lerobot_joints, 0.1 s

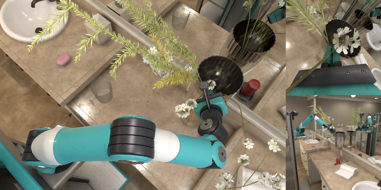R joints 52 46 87 -65 16 98, 732 -368 555, 76 44 -47, 65 -54 54, 3. Torso joints 978. Camera 342 -399 1269, 29 26 -92, 66 -75 0
{"j1.pos": 52.3, "j2.pos": 46.3, "j3.pos": 86.7, "j4.pos": -65.1, "j5.pos": 15.6, "j6.pos": 97.9, "grip.pos": 3, "t1.pos": 977.8}

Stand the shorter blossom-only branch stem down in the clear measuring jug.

{"j1.pos": 52.3, "j2.pos": 46.2, "j3.pos": 86.4, "j4.pos": -65.2, "j5.pos": 15.8, "j6.pos": 98.4, "grip.pos": 0, "t1.pos": 977.8}
